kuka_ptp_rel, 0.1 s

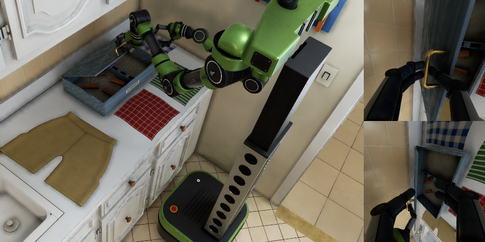R joints -3 -6 116 34 -27 148, 618 -134 285, 70 23 -68, -64 -21 -74, 39, tips 0 -27 144, 12 29 146, -12 29 145. L joints -19 33 82 -2 -111 21, 713 40 279, 69 3 -73, -73 -3 -69, 4, tips 0 14 146, 12 -7 145, -12 -7 146. Torso joints 815. Base. Camera -259 1169 1539, 28 -58 -77, -79 -59 15

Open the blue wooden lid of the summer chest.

R: PTP_REL {A1 -0.26, A2 1.39, A3 -2.10, A4 0.25, A5 0.73, A6 -0.37}
R: GRIP(30.4)
R: SET_thumb({thumb_x 0.0, thumb_y 9.5, thumb_z -2.6})
R: SET_index({index_x 0.0, index_y -8.2, index_z -1.5})
R: SET_middle({middle_x 0.0, middle_y -8.2, middle_z -1.5})
L: GRIP(0.0)
